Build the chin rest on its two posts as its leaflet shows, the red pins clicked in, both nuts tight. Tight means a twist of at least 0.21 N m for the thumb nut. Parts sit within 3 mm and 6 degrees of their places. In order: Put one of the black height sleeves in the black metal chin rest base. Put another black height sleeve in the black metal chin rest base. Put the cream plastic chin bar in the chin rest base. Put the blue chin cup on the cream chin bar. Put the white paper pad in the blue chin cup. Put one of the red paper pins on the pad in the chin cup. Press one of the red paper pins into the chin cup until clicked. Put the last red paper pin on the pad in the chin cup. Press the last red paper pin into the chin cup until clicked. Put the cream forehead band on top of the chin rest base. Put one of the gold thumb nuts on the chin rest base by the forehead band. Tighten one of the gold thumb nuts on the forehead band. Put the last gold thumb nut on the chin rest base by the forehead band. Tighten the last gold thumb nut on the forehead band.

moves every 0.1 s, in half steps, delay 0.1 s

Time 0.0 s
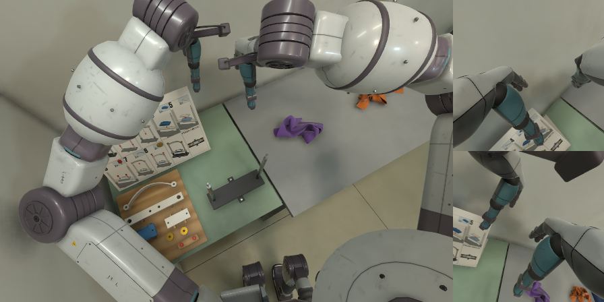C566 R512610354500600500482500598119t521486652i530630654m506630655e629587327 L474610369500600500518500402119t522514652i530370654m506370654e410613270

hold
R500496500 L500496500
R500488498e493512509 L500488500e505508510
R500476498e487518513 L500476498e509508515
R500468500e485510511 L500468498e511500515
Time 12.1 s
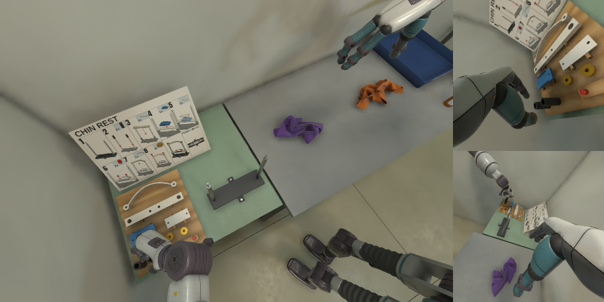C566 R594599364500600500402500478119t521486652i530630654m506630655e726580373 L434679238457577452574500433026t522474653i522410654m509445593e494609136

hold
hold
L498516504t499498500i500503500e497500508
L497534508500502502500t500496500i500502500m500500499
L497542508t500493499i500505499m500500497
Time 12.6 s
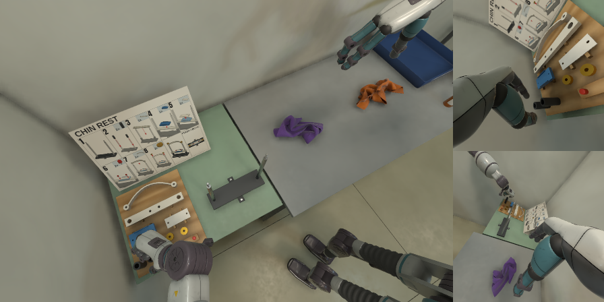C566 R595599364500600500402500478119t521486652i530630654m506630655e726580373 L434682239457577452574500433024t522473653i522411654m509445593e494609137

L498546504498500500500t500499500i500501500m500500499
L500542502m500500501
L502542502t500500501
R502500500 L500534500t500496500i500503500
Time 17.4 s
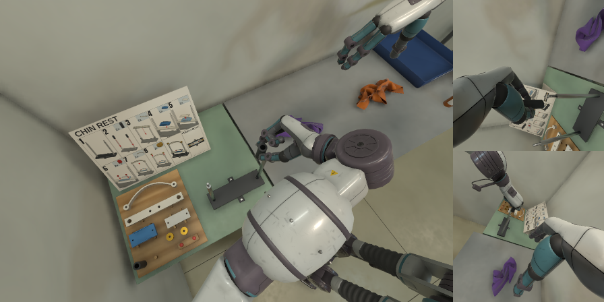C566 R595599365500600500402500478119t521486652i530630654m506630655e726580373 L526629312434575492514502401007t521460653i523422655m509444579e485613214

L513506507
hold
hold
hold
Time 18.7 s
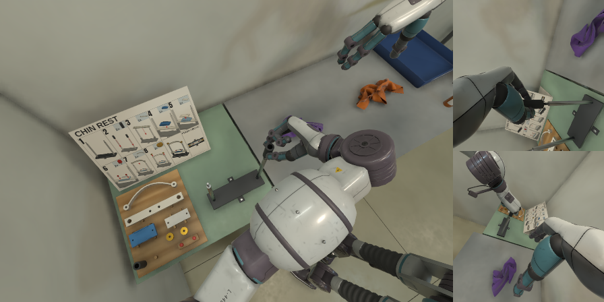C566 R595599364500600500402500478119t521486652i530630654m506630655e726580373 L529635313436576493513502401007t521460653i523422655m509444579e486617214

L500520500
L500516500
L500512500
L500508500
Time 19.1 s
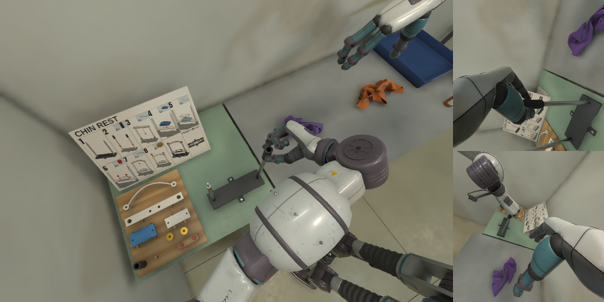C566 R595599364500600500402500478119t521486652i530630654m506630655e726580373 L529639313436576493513502401007t521460653i523422655m509444579e487619213

L500506500
L500506500
hold
hold
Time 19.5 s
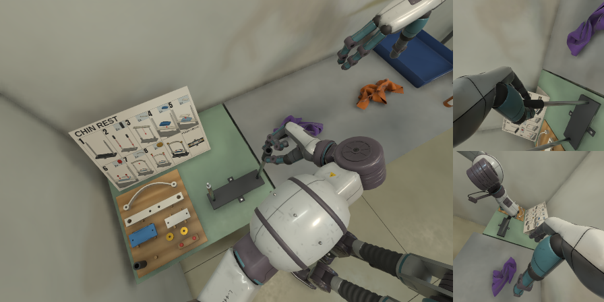C566 R595599364500600500402500478119t521486652i530630654m506630655e726580373 L529640313436576493513502401007t521460653i523422655m509444579e487620213

Lt502491498
hold
hold
L500522500e499504494
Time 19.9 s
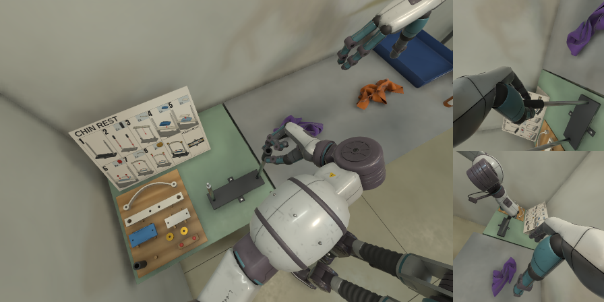C566 R595599364500600500402500478119t521486652i530630654m506630655e726580373 L529640313436576493513502401007t522460653i523422655m509444579e487620213

L500546500e503516486
L500566500e508530479
L498576500e510534477
L500586500e512538475
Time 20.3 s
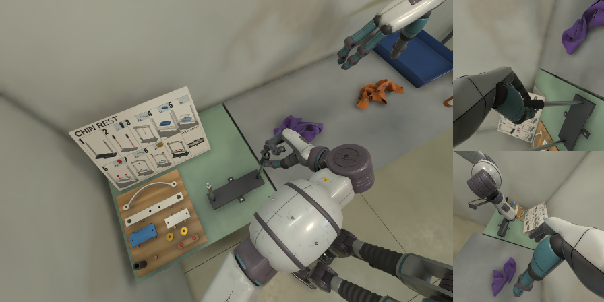C566 R595599364500600500402500478119t521486652i530630654m506630655e726580373 L529653313436576493513502401007t522461653i523422655m509444579e489625209

L500590500e514540475
L500592500502500498500e514538475
L500592500e516536477
L498590500e516534478
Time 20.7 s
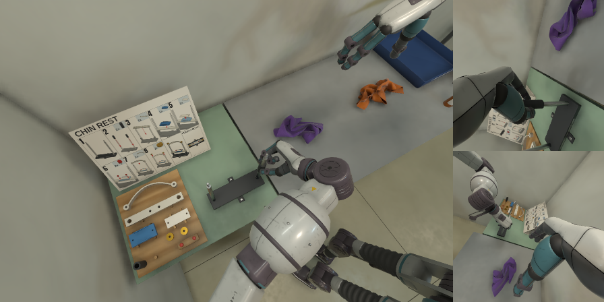C566 R595599364500600500402500478119t521486652i530630654m506630655e726580373 L529673313436577493514502401007t522461653i523422655m509444579e492634205

L498586500e516532480
L500578500e515530485
L500564500e513522487
L500548500
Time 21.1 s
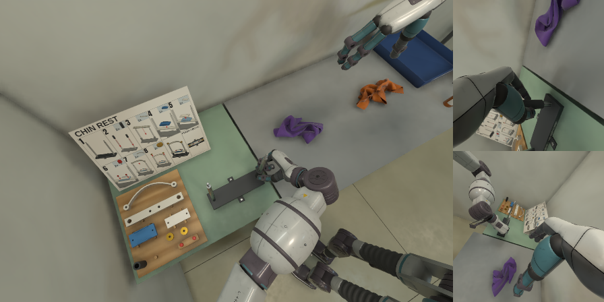C566 R595599364500600500402500478119t521486652i530630654m506630655e726580373 L529690313436577493514502401007t522461653i523422655m509444579e495640202

L500532500
L500516500
L500504500
hold
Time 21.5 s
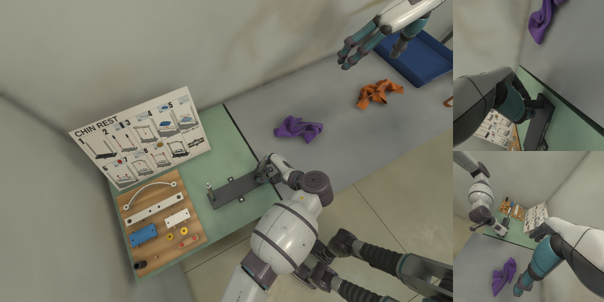C566 R595599364500600500402500478119t521486652i530630654m506630655e726580373 L529694313436577493513502401007t522461653i523422655m509444579e496641201

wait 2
Lt501495499i501504499
Lt500501500i500501500
Li500499500
Lt500501500
Li500499500
Lt500501500i500499500
Lt500505500i499495500m500500501
Lt500506500m500499504
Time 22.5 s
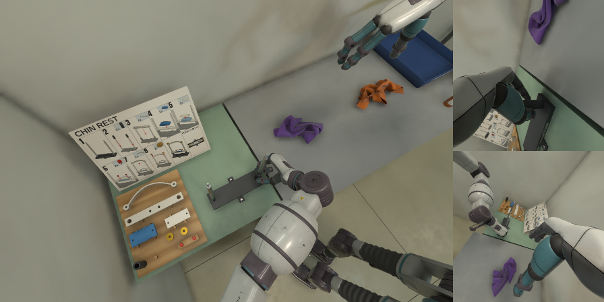C566 R595599364500600500402500478119t521486652i530630654m506630655e726580373 L529694313436577493513502401012t521464653i523419655m509444579e496641201

Lt500504500i499497500m500502509
Lt500501500m500503507
Lt500501500i500499500m500501505
L498498500t500505500i500496500m500500504
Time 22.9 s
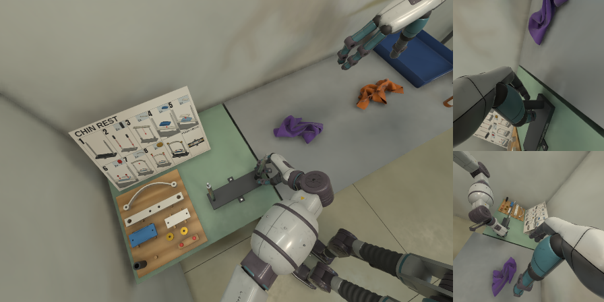C566 R595599364500600500402500478119t521486652i530630654m506630655e726580373 L529694313436577493513502401016t521468653i523416655m509446586e496641201

L504488502t500502500i500498500m499500505
L514468503t500505500i499496500m499500506
L532450495m499499505e498492522
L547440482498496500500m500499503e501496530
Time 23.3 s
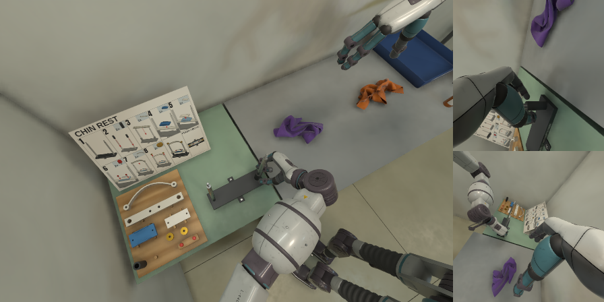C566 R594599364500600500402500478119t521486652i530630654m506630655e726580373 L532688313437577493513503401023t521472653i522411655m508446592e496641203

L552448457496492500500e506506520
L548466428496488502500e510514499
L519484414496486502500e502510472
L472492414496484502500e489496443
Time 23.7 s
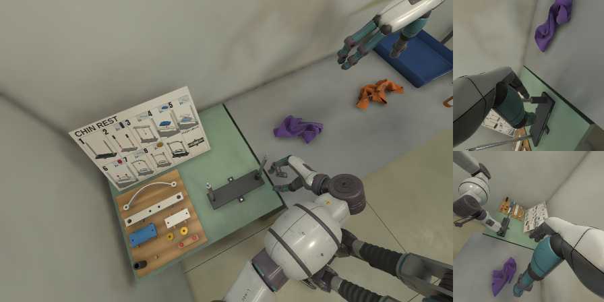C566 R595599364500600500402500478119t521486652i530630654m506630655e726580373 L541679300437577488520501402025t521474653i522410655m508445593e497642202

L433496426496482500500e481480421
L414498439498482500500e478466414
L407500448498484500500e478458414
L405498450498486500500e480458413
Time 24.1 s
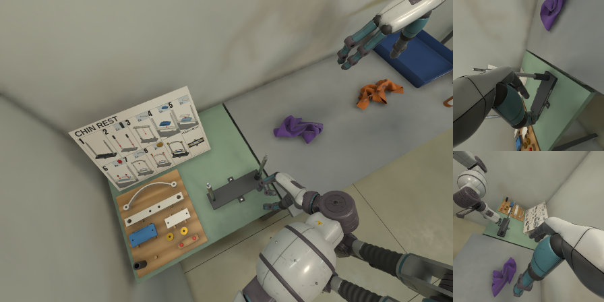C566 R594599364500600500402500478119t521486652i530630654m506630655e726580373 L524679285439576479532500405025t521474653i522410655m508445593e492635184

L405498450500486500500e484456415
L403496450500484502500e489454419
L403496450500484502500e493454422
L405498452500486500500e497456424
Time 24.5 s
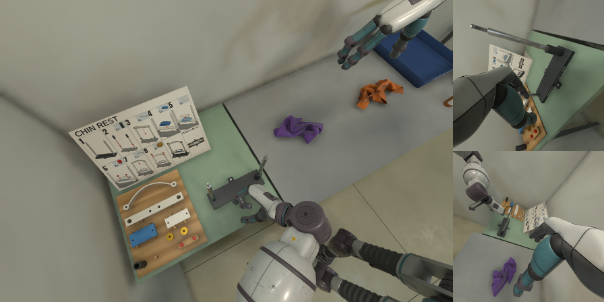C566 R595599364500600500402500478119t521486652i530630654m506630655e727580373 L504678274441576472542500409025t521474653i522410655m508445593e490626166

L405498452500486500500e500456428
L403496450500486500500e502456432
L405496450500486500500e504458435
L405498450500486500500e505460441
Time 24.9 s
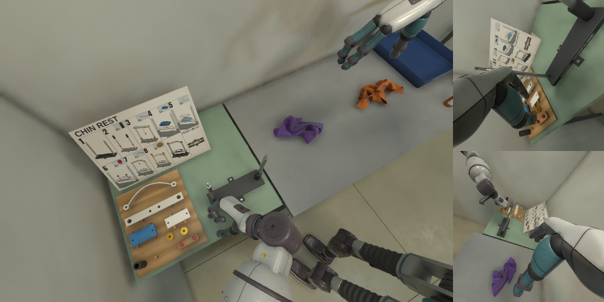C566 R595599364500600500402500478119t521486652i530630654m506630655e726580373 L483678263445576466552499414025t521474653i522410655m508445593e490616152

L403496452502486502500e507462447
L405502452500486500500e508468453
L404504454500486500500e507470461
L404508454500488500500
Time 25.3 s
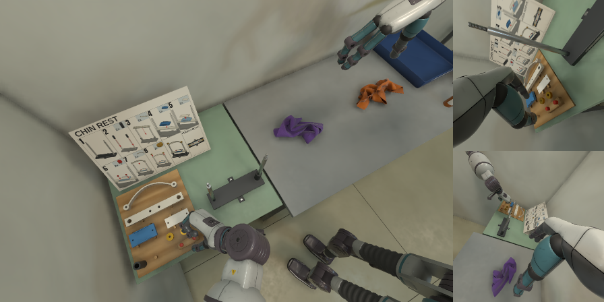C566 R595599364500600500402500478119t521486652i530630654m506630655e726580373 L463678252449576460561500421025t521474653i522410655m508445593e492609142

L404512456500488502500
L402514456502488502500
L404518458502488500500
L404518460500488500500e501488490
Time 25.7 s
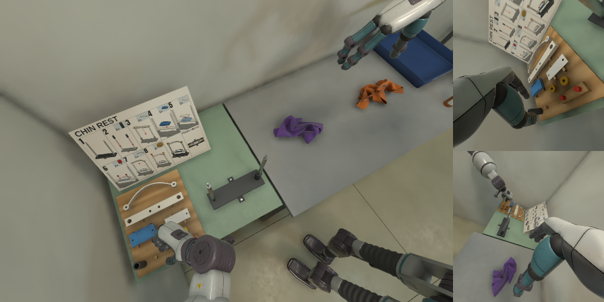C566 R595599364500600500402500478119t521486652i530630654m506630655e726580373 L442680243453576456568500427025t521474653i522410655m508445593e493606137

L412518464500490500500e500490496
L425514468500492502500e500494498
L442510475500494502500
L458508484502496502500
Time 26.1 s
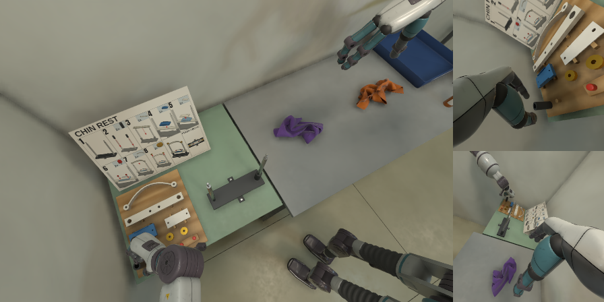C566 R595599364500600500402500478119t521486652i530630654m506630655e726580373 L425684235456576452573500432025t521474653i522410655m508445593e493605137

L475504490
L492502497500500500500
hold
hold
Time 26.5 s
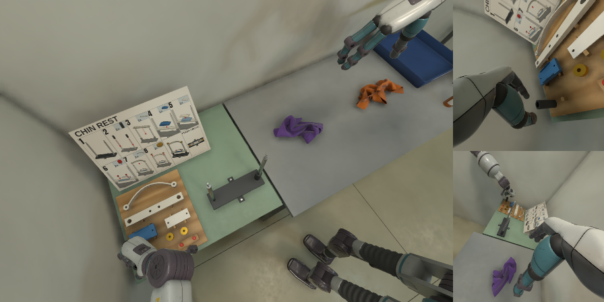C566 R595599364500600500402500478119t521486652i530630654m506630655e726580373 L422684234456576453574500432025t521474653i522410655m508445593e493605137

L500500500
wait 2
L500516500t500498500i500503500
L500532500500498502500
L502542500
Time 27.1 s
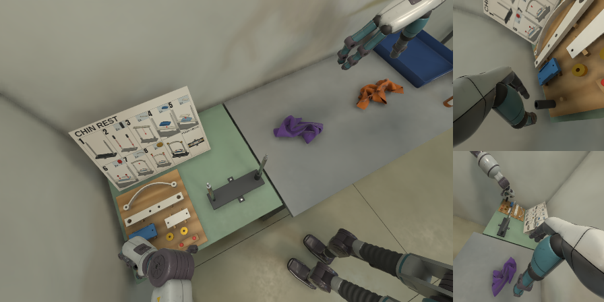C566 R595599364500600500402500478119t521486652i530630654m506630655e726580373 L422688234456576452574501433023t521472653i522412655m508445593e493606137

L502540500t500498500i500503500
L500534500t500495500i501506500
L498524500t500495500i501507500
L502514500t500495500i501507500
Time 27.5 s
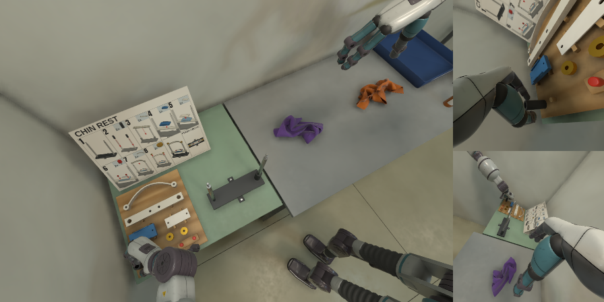C566 R595599364500600500402500478119t521486652i530630654m506630655e726580373 L422695234456576452574501433016t522468653i523417655m508445593e493610139

L502504500t500495500i501507500m500500499
Lt500496500i501507500
Lt500495500i501507500
Lt500498499i500503499
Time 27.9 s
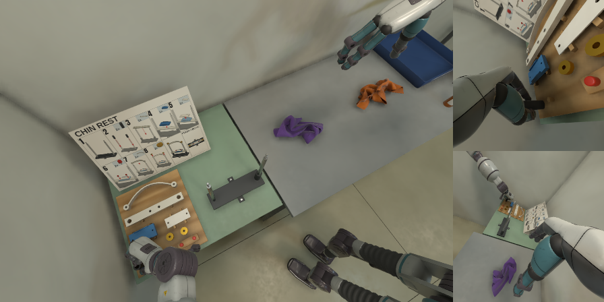C566 R595599364500600500402500478119t521486652i530630654m506630655e726580373 L422695234456576452574501433009t522465654i524424656m508445593e493610139

Lt500494498i500506498m500500499
Lt500490497i501510496m500501496
Lt501489497i502511496
Lt501488498i502511497m500500496
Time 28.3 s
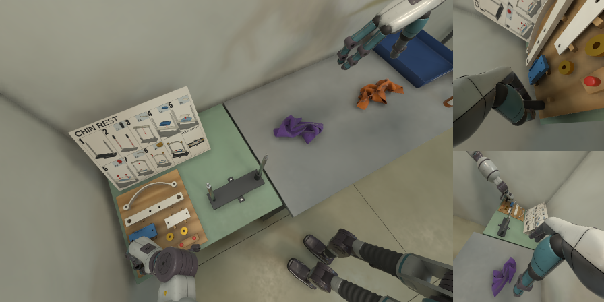C566 R595599364500600500402500478119t521486652i530630654m506630655e726580373 L422695234456576452574501433008t521464653i524425655m508446590e493610139

Lm500500496
Lm500500496
Lt502489497m500500496
Lt501492498i501509498
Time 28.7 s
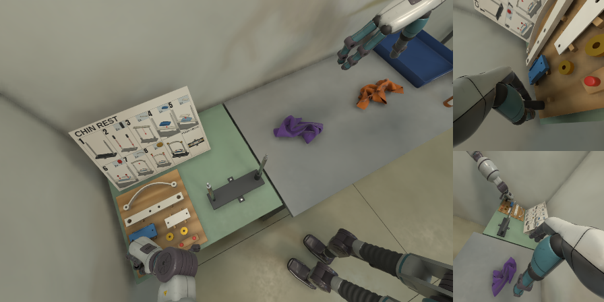C566 R595599364500600500402500478119t521486652i530630654m506630655e726580373 L422695234456576452574501433007t521463653i524425655m508446585e493610139

Lt500497499i500503499m500500501
Lt500501500i500500499m500500503
Li500499500
Lt500501500i500499500m500500501
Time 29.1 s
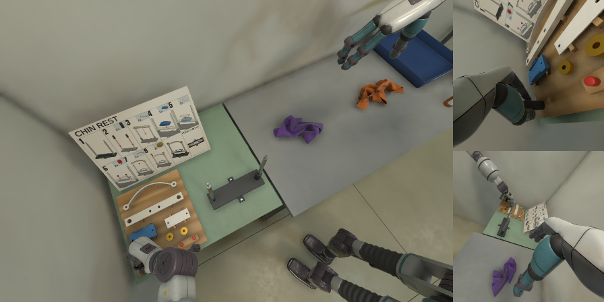C566 R595599364500600500402500478119t521486652i530630654m506630655e726580373 L422695234456576452574501433010t521465653i524423655m508446587e493610139

Lt500501500i500499500
Lt500503500i500498500
Lt500506500i499492500m500500502
Lt501508500i499490500m500500503
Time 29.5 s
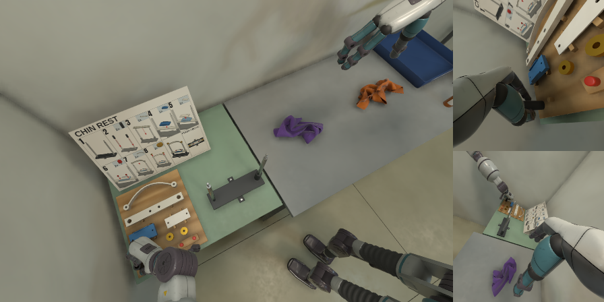C566 R595599364500600500402500478119t521486652i530630654m506630655e726580373 L422695234456576452574501433014t521468653i524420655m509446587e493610139

Lt501505500m500501504
Lt500501500m500500503
Lt500499500m500500503
L500498500m500499502
L500484500t500502500i499498500
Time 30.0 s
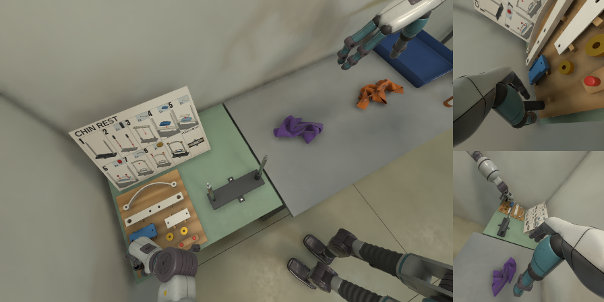C566 R595599364500600500402500478119t521486652i530630654m506630655e726580373 L422695234456576452574501433022t521472653i523412655m509446592e493610139

L500470500
L500460500e495478494
L500460500
L500464498498500498500
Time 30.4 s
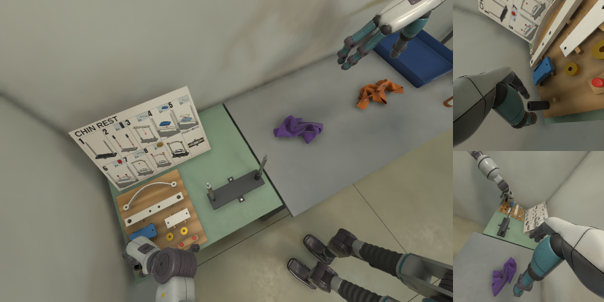C566 R595599364500600500402500478119t521486652i530630654m506630655e726580373 L422689234455576452574501433025t521473653i522411655m509446593e493606137

L502476498
L500488498
hold
hold
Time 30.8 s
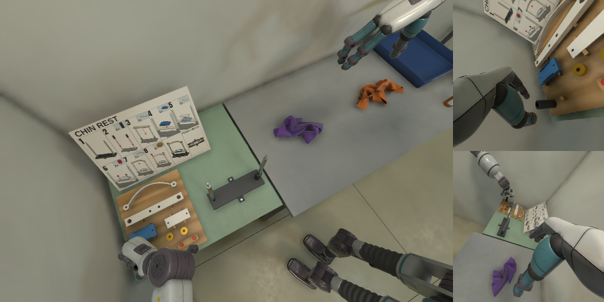C566 R595599364500600500402500478119t521486652i530630654m506630655e726580373 L422684233456576452574500433025t521474653i522411655m509446593e493605137

hold
hold
L500516500t500498500i500502500
L498532500
L498542500502500500500
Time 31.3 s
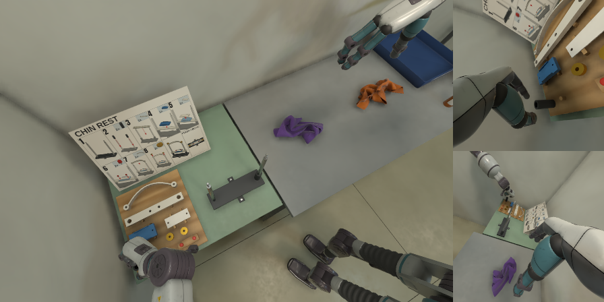C566 R595599364500600500402500478119t521486652i530630654m506630655e726580373 L422688233456576452574500433023t521472653i522412655m509446593e493606137

L498540500t500498500i500504500
L500534498t500495500i501507500
L502524500t500495500i501507500
Lt500495500i501508500
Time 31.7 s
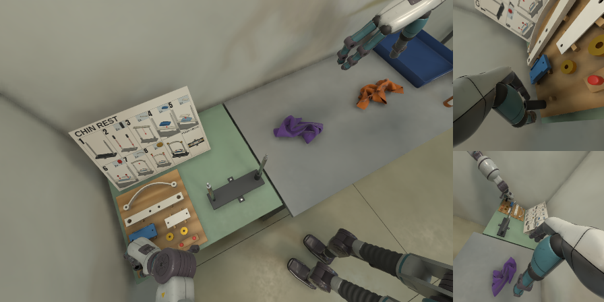C566 R595599364500600500402500478119t521486652i530630654m506630655e726580373 L422695233456576452574500433016t521468653i523418655m509446593e493609139

L500504500t500495500i501507500
Lt500495500i501507500
Lt500495500i501507500
Lt500498499i500504499
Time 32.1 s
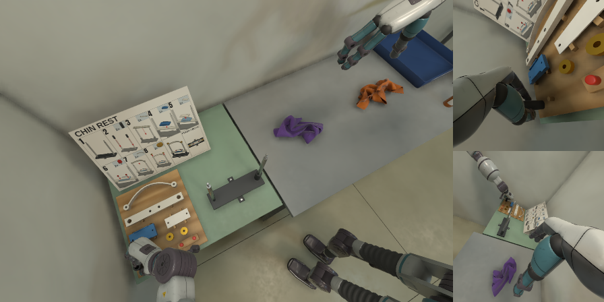C566 R595599364500600500402500478119t521486652i530630654m506630655e726580373 L422695234456576452574501433009t521464654i524424656m509446593e493610139

Lt501494498i501507497m500500498
Lt501490497i502511496m500501496
Lt501489497
Lt501489497i502511497m500500496
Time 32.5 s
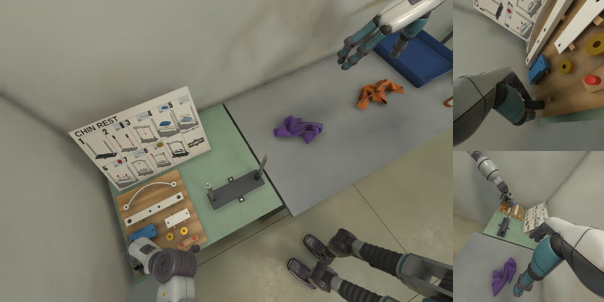C566 R595599364500600500402500478119t521486652i530630654m506630655e726580373 L422695234456576452574501433008t522464653i524425655m509446589e493610139

Lm500500496
Lm500500496
Lm500500496
L502496500
